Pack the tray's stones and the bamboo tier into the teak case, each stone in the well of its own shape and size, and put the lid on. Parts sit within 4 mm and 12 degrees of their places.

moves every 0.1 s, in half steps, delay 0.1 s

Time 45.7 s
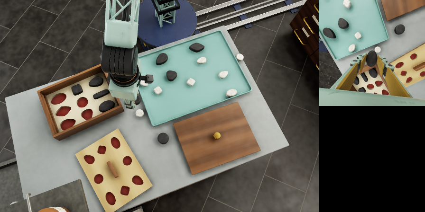C571 R463743342498600507488507401045e482595434

R389498508507476505500
R389496508507478505500
R390498510507478505500
R390500510509476504500
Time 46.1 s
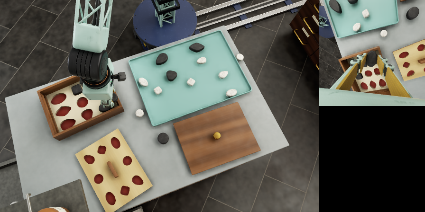C571 R440742344496599512504512401045e470600433

R389498508509476502500
R391500507509478502500
R389498508507476503500
R389500508507476503500
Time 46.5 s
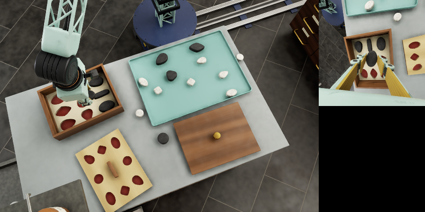C571 R420742345494598516519517403045e461605432

R389500508509478502500
R395500507509478502500
R402502507509478502500
R422504505507482503500
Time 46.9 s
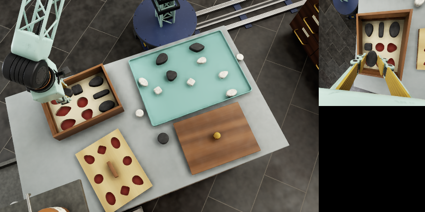C571 R398742347492597521535522409045e449615431

R442506504505486503500
R468506502503492504500
R486504501501496504500
hold
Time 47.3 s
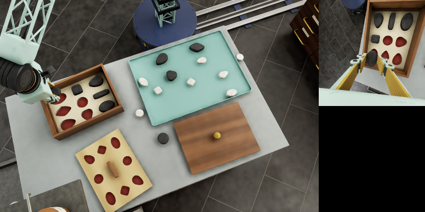C571 R387743348490597523542525413045e442622430

hold
hold
R500504500
R500514500
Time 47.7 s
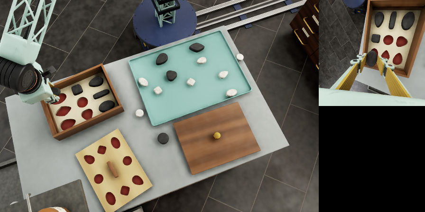C571 R387743348489597523543526413045e443622430

R498534502
R497550505
R497558505
R499552504
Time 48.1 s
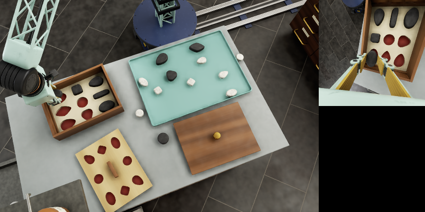C571 R386753349489597523543526413045e441626428

R498536502
R499524504
R498516502
R500514500
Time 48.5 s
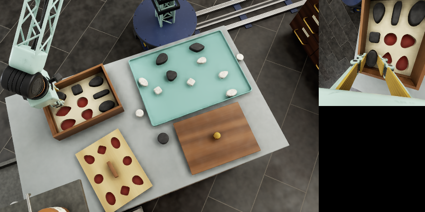C571 R386758349489597523543526413045e441628427

R500510500
R500504502
R500500502
hold
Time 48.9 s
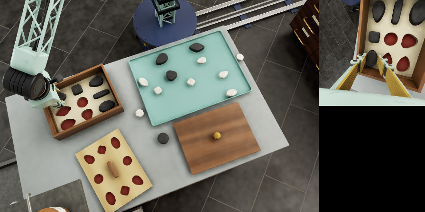C571 R386760349489597523543525413045e441629427

hold
R500500500502500500515
R500500500502500500506
hold
hold
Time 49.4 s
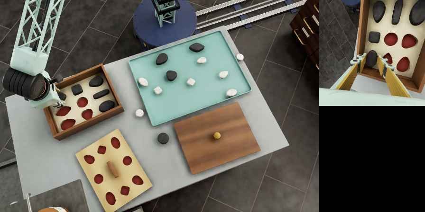C571 R386761349489597524543526413050e441630427

hold
hold
R500498500
R500494498
R502480498
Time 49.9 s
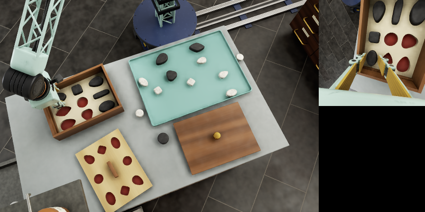C571 R386760349489597524543526413051e441630427

R504462497
R512446500498498500500
R523440504
R542444514500496498513
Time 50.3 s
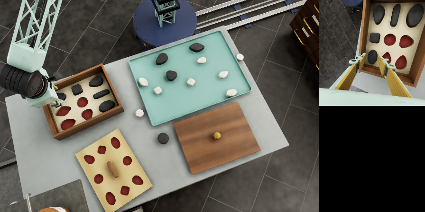C571 R387753349489597523543526413051e442625428

R562460524499494496500
R580478535497494495500
R592490541497494495500
R597496546497492495500
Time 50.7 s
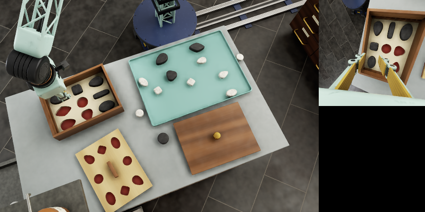C571 R399745353489597520547523415061e449610434

R601498547497492495500
R599498547496492493500
R599498546496494493500
R599500546498494492500
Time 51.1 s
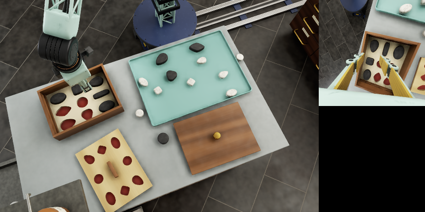C571 R419745363490598516552519417064e460593441

R601498547498492492500
R599500547498492492500
R599500547496492493500
R599500546496492493500
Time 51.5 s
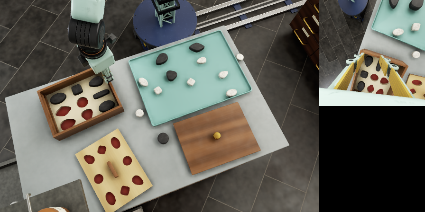C571 R442745374492599512558514420064e473579449

R601500547498492492500
R599500546498492492500
R601500545498492492500
R599500547496492493500
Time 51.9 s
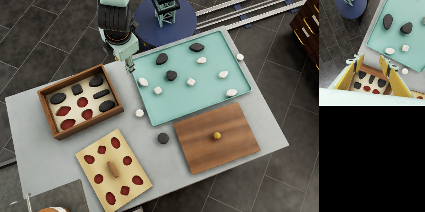C571 R461745383494599508563510423064e482573453

R599500547496492493500
R597500546496492493500
R596504542498492492500
R586514540499492494500
